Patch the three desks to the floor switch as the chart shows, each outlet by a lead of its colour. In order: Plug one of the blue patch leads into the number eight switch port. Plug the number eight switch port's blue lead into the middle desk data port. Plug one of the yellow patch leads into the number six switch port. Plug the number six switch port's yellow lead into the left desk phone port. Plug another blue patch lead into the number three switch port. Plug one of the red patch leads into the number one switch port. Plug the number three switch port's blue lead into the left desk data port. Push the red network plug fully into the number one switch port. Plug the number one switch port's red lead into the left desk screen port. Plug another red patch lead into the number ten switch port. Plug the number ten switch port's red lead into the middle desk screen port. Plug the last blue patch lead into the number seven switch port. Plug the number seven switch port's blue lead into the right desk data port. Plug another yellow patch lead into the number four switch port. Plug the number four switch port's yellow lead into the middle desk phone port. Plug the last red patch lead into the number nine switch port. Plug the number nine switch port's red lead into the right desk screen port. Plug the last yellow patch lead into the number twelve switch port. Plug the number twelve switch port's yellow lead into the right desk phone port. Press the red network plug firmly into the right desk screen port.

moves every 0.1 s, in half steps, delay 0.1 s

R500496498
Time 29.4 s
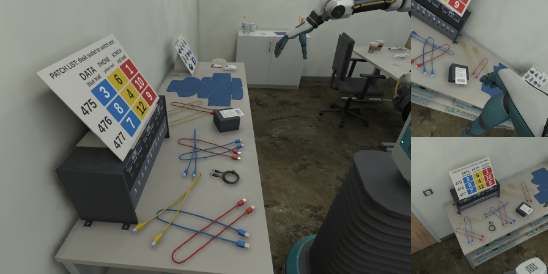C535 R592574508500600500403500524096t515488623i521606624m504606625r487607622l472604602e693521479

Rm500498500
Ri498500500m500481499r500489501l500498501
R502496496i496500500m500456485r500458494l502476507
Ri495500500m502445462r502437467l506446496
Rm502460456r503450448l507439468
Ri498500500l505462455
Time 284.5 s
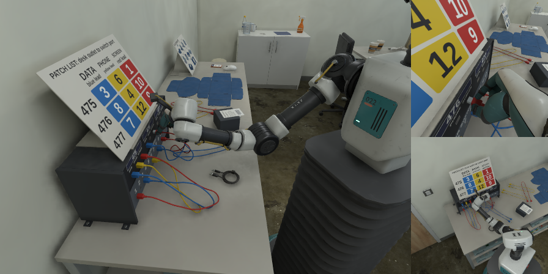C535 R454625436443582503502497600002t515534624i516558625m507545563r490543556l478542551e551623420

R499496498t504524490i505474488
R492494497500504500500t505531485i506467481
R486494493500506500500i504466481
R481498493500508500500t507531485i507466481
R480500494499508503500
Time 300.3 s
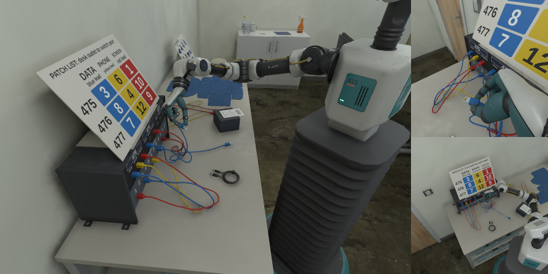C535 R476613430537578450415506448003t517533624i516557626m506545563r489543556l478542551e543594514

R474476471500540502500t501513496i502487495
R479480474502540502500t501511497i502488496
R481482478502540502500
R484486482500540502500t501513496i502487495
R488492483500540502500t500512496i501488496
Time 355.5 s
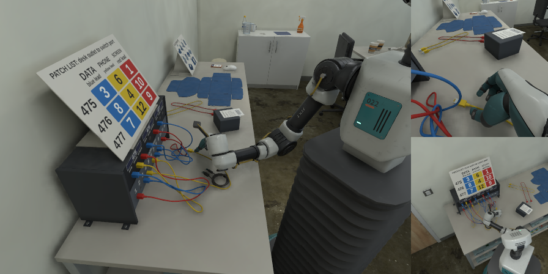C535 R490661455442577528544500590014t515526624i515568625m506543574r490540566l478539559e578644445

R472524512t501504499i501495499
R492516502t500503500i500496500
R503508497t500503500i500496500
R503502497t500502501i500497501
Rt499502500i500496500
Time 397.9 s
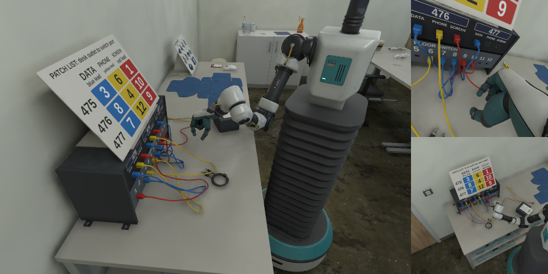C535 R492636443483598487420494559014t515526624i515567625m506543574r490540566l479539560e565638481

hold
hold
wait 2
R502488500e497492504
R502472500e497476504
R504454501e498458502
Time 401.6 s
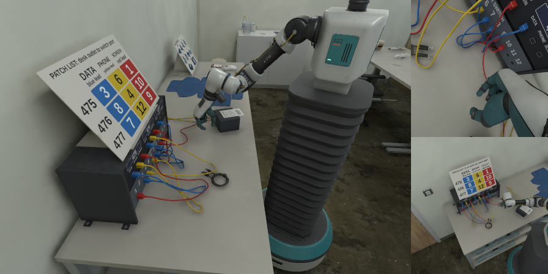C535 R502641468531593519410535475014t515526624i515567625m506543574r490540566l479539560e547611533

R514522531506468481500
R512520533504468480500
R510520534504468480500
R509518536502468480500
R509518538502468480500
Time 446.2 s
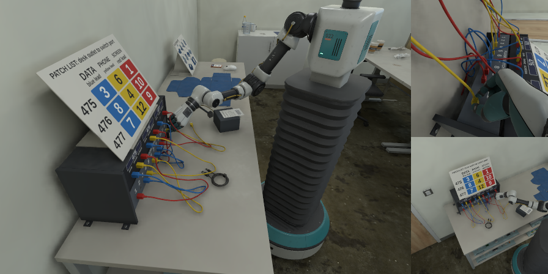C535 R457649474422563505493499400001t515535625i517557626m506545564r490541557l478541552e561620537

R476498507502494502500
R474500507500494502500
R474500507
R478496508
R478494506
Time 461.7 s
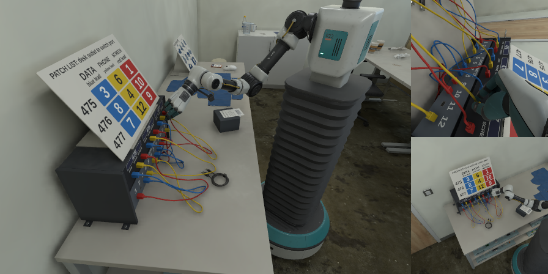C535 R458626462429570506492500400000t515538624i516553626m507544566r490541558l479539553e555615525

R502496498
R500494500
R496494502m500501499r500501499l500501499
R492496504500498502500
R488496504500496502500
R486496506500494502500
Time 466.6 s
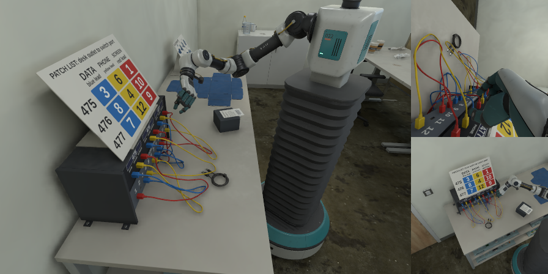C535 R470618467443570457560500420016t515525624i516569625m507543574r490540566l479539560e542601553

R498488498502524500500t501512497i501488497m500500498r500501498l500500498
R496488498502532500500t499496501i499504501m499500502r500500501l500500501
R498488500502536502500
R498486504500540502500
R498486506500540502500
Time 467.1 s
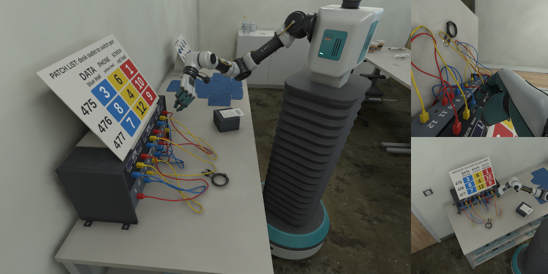C535 R469616467435571472541501409008t515530623i516564625m506543574r490540566l479539559e545605551

R498488508500540502500
R496492508500540502500
R492496512498538502500
R486502512498538502500
R474514511500530502500
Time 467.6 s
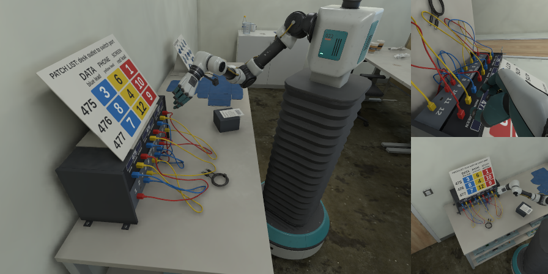C535 R467614471429570495507500400012t515527624i515566625m506543575r490540566l479539559e551612544

R466524507500518502500
R470526505500508500500
R478520504500502500500
R490508502
hold
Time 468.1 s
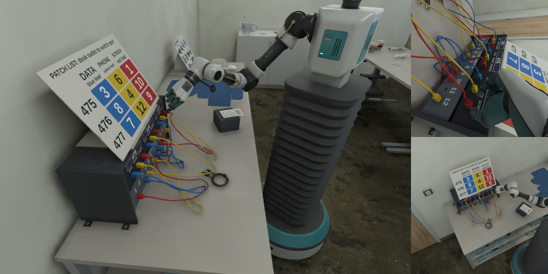C535 R459620473429570506492500400012t515527624i515566625m506543575r490540566l479539559e553613539

hold
hold
hold
R502502500
R502510500
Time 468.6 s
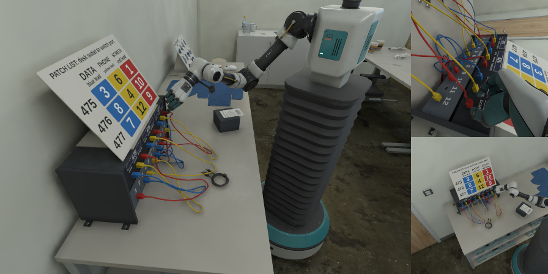C535 R459621473429570506492500400012t515527624i515566625m506543575r490540566l479539559e552613539

R504516500
R504516498t501503500i500497500
R502512498t501506499i501495499m500500499r500500499
R502508500500498500500t500503500i500498500r499500500
R502504500t501506499i501494499m500500499r500500499l500500499
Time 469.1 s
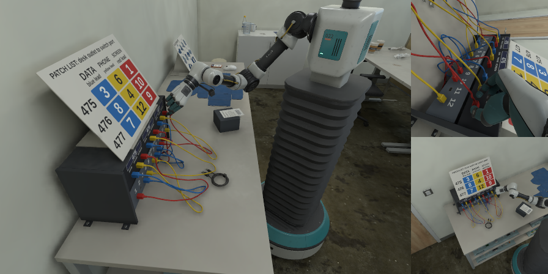C535 R459625473429570506492500400007t515531624i516563625m506543574r490540566l479539559e554614538

Rt500499501i499500501m500500501r500500501l501500500
Rt500506498i500493498m500500499r500500499l500500499
Rt499501501i499498501m500500501r500500501l500500501
Rt499502501i500497501
R504496500t500500501i500499501m500500501
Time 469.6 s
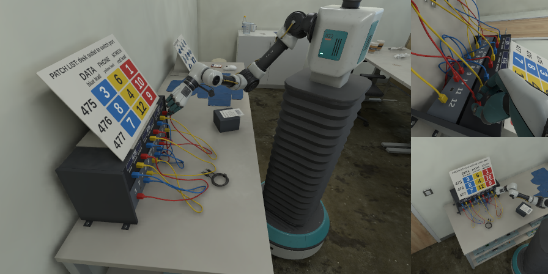C535 R459626473429570505493500400001t515535624i516558625m506543574r490540566l479539559e554614539

Rt500504500i501495500
Rt500505500i501494500
hold
Rt501505498i501493497m500500499r500500499l500500499
Rt502517494i503481493m500500497r500500497l500500497
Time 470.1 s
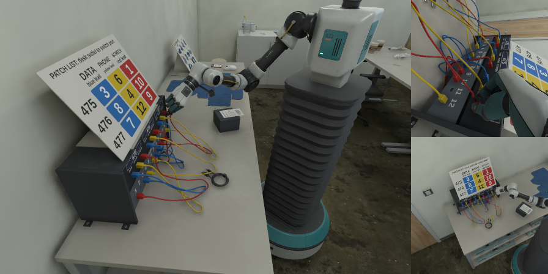C535 R459625473429570505493500400000t515537625i516555627m506543575r490540567l478539560e554615539

Rt503526489i505473487l501500497
Rt503527489i505472487m500500497r500500497
Rm500500497r500500497l501501497
Rm500500497r500500497
Rm500500497r500500497
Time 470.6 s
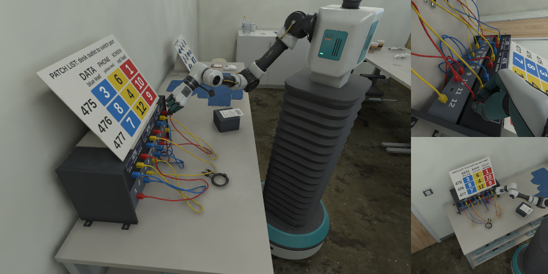C535 R459625473429570505493500400000t515539624i517554626m506543570r490540562l479540556e554615539

Ri505472486m500500497r500500497l500500498
hold
Rm500500497r500501497l500500498
hold
R504496498m500500497l500501498
R502494498
R500494500m500501498r499501499l500501499
R498494502
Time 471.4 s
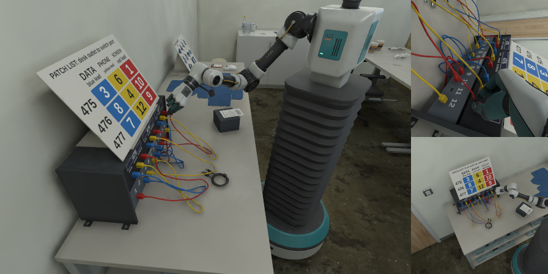C535 R459625473429570505493500400000t515538624i516554626m506543563r490541557l478541551e554615539

R492496504500498502500
R488496504500496502500m500501500r500502499
R486496506500494502500
R484496506
R482496506502496502500
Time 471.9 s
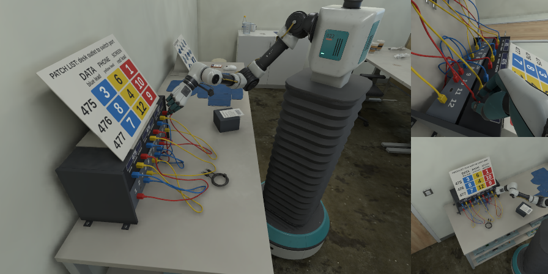C535 R459625473429570502496499400000t516538625i517554626m506545563r490543556l478541551e553614540

R480496506
hold
R482498506
R482498504
hold
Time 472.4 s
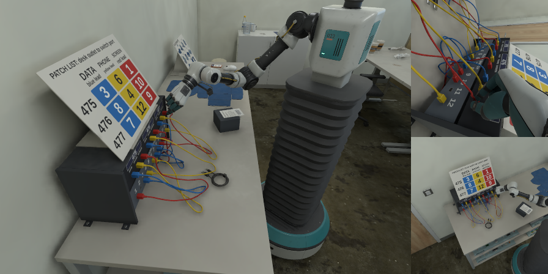C535 R458625473429570501498500400000t518538625i517554626m506545563r490543556l478541551e552613541

R482500504
R482502504
R482500506
R486500506502502502500
R492500504502506502500
R496498502
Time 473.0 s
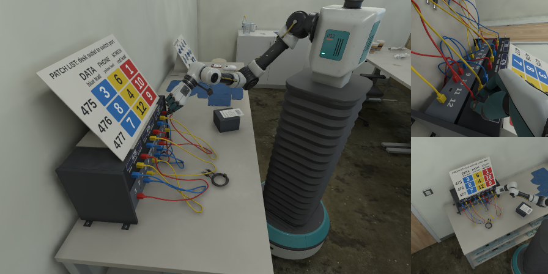C535 R458625473429570502497500400000t519539625i517554626m506545563r490543556l478541551e552613541

hold
hold
R498498502i505472487
R502496500500500500500t499517493i503481492m500500502r500499502l500499501
Rt498501498i501499498m500499504r500497506l501498506
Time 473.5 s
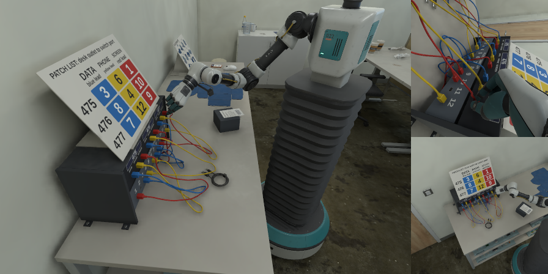C535 R458625473429570503495500400000t518539625i516554626m506545563r490543556l478541551e553614540

R506494500t497497500i499503499m500499510r500498506l501498505
R516488498t497485500i497515499r500499505
R530480497t497483500i497515498m500498505l500500502
R548470499t499489500i498511499m500500502r500500502
R562462495t500497500i499503500m500500502r500500502l500500502
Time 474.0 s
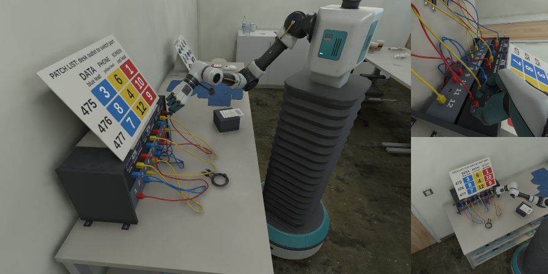C535 R461624473429570503495500400013t515527624i516567625m506544573r490541563l479539556e554614541

R576468480500492500500t501501500i500499501r500500502
R585484458500484500500m500500501r500500502l500500502
R581506440500476498500
R574522426500472498500
R566534419500468498500
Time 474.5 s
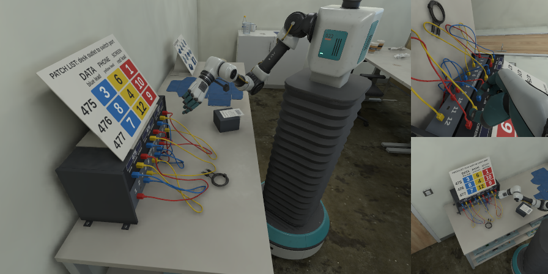C535 R479619466429570496505500400017t515524624i515570625m506543574r490541565l478539559e562620538

R560538419500468500500l501500500
R556540421500468500500
R556544419500468498500
R554544419500468498500r500499500
R554544419500470500500
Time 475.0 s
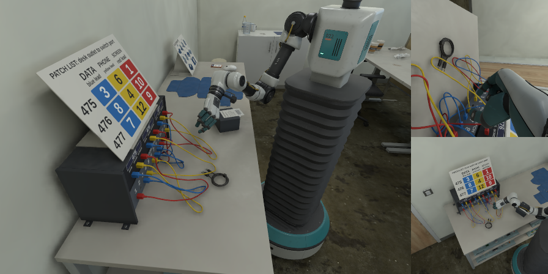C535 R495630444433571477533500405017t515524624i515570625m506543574r490541566l479539559e573625522

R556546421500470500500
R554548423498470500500
R556550423498470500500
R556552427500470502500
R557554431500472502500
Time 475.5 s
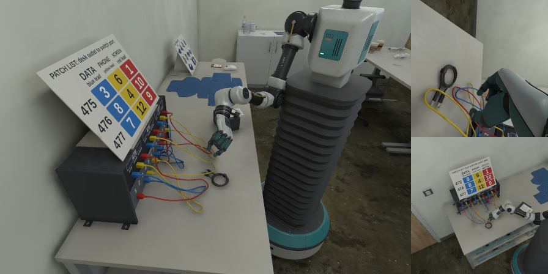C535 R508643423442571460557500418017t515524624i515570625m506543574r490540566l479539559e581624509

R555558435498474502500
R543558455498480500500
R527554475500488500500
R512544490
R504530498
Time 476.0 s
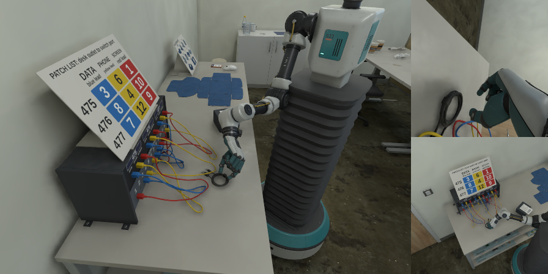C535 R520658409450570449571500430017t515524624i515570625m506543574r490540566l479539559e584622501

R500514502
R502502502
hold
hold
hold
R502510500
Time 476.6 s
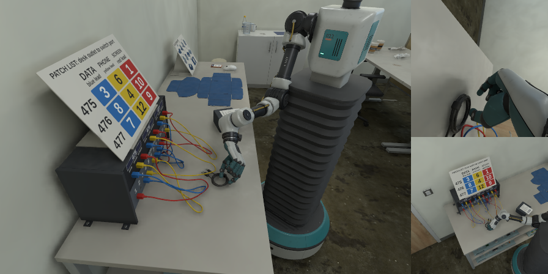C535 R520662409450570449572500430017t515524624i515570625m506543574r490540566l479539559e584622501

R502522500
R502524500
R502516500
R502508500
hold
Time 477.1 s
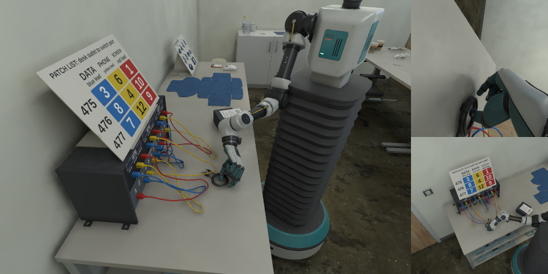C535 R520667409450570449572500430017t515524624i515570625m506543574r490540566l479539559e583621501

R502496500
Rt500504500i500495500
hold
R502498500t500504500i500494500
Rt500504500i500494500
Ri500494500
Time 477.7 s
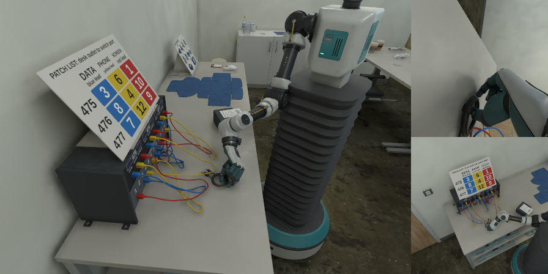C535 R520668409450570449572500430011t515528624i515565626m506543574r490540566l479539559e583621501

Rt500504500i501494500
Rt500504500i501493499
Rt500504500i501493499
Rt500504500i501493499
Rt500501500i500498500
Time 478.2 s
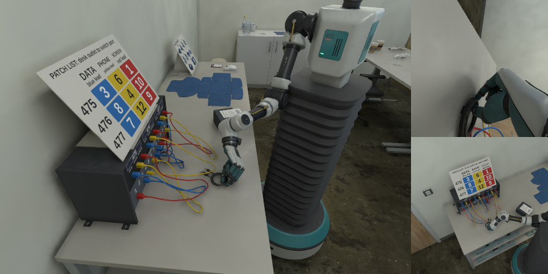C535 R520667409450570449572500430002t515533624i516557626m506543574r490540566l479539559e583621501

Rt500506498i501493497m500500499r500500499l500500499
Rt501511496i502488495m500500497r500500497l500500497
Rt501514495i502486494
Rm500500497r500500497l501500497
Rm500500497r500500497l501501498
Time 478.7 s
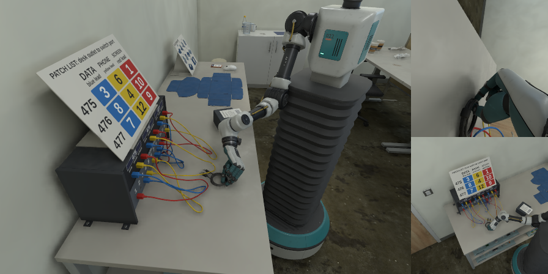C535 R520667409450570449572500430000t515535624i516555625m506543572r490540563l479539557e583621501

Rm500500497l501501498
Rm500500497r500500497l500500498
hold
R504498500m500500497r500501497l500500498
R508496502500496502500
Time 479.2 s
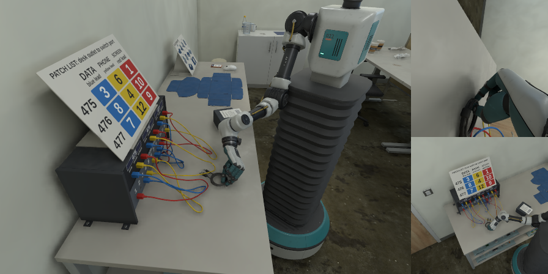C535 R520667409450570449572500430000t515535624i516555625m506544568r490540559l479540554e583621501

R512496504500492502500m500500497l500501498
R516496506500490500500t501511497i502489496m500500497r499501499
R522496508500484500500t501507498i501493498l500501499
R532496513500476500500t501505499i501495499m500501499r500502499
R540496517500468500500m500501500r500501500l500501501
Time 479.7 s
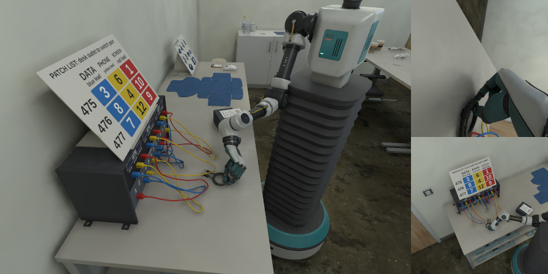C535 R523667410454570445577500436000t515534624i516555625m506544564r490541557l478541551e583622502

R542496519500466500500i501494498m500500501l500500501
R536496515500470500500t501507498m500500501r500500501
R528498511500480500500
R516500506500488500500
R508500502t500506498
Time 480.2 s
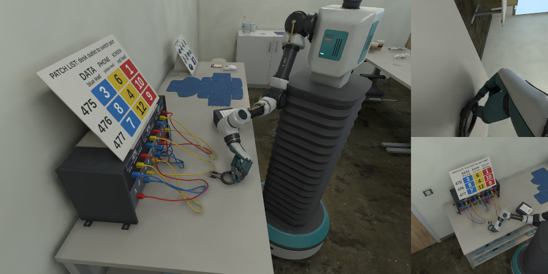C535 R532667413469569435590500457001t516534624i516555625m507544564r490542557l478541552e582623505

hold
hold
Rt500503499i500497499
Rt500501500i500501500
Rt500498500i500503500
Rt500496500i499505500
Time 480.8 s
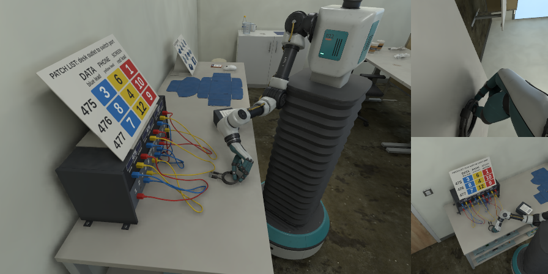C535 R533667414470570435591500459002t515533624i516556625m507545565r490542558l478541552e582623505

Rt500492500i499511500m500500502r500500502l500500502
Ri499512500m500501504r500500503l500500503
Rt500496500i499511500m500499506r500499504l500500503
Ri499507500m500499505r500500504l501498504
R502494500m500500502r500500502
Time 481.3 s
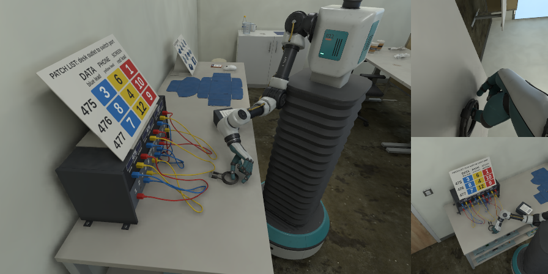C535 R533668414470570435591500459016t515525624i515569625m507544570r490541561l478541555e582623505

R502492500t501504500i501499500m500500504r500499504l501499503
R502486500t501503500i501499500m500500502
R502480500t500498500i500501500
R502466500t500492500i500504500m500500501l500500501
R502450500t500491500i500504500
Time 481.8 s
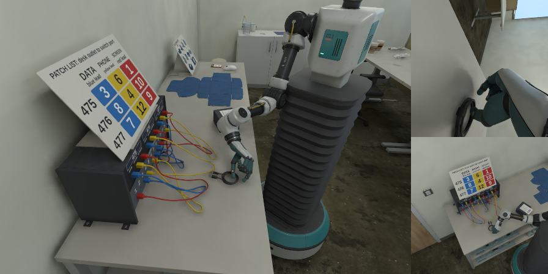C535 R533665414470570435591500459016t515526624i515571625m507544573r490540566l479539559e582623505

R502432500i500503500
R502422498
R502414498
R502410498
R502416500
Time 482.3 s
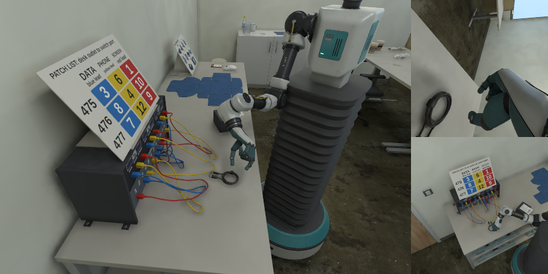C535 R533647414470570435591500459026t515519624i515575625m507544574r490540566l479539560e583623504

R504430500
R504450500
R504464500
R504476500
hold
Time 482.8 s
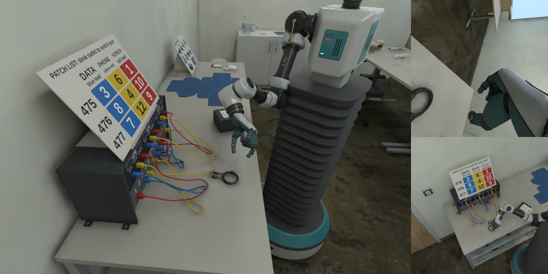C535 R533633414470570435591500459026t515519624i515575625m507544574r490540566l479539560e581621501

hold
R502498500
hold
hold
hold
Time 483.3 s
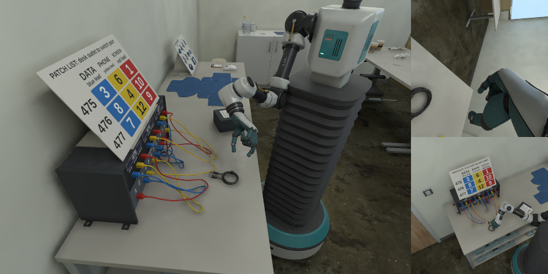C535 R533633414470570435591500459026t515519624i515575625m507544574r490540566l479539560e581621501

hold
hold
hold
hold
hold
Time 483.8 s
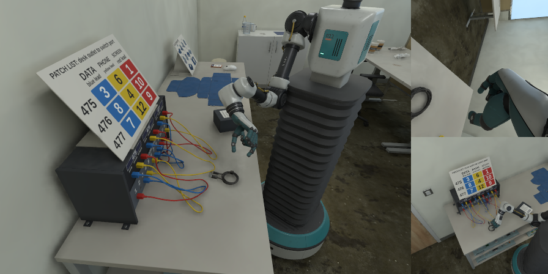C535 R533633414470570435591500459026t515519624i515575625m507544574r490540566l479539560e581621501

done
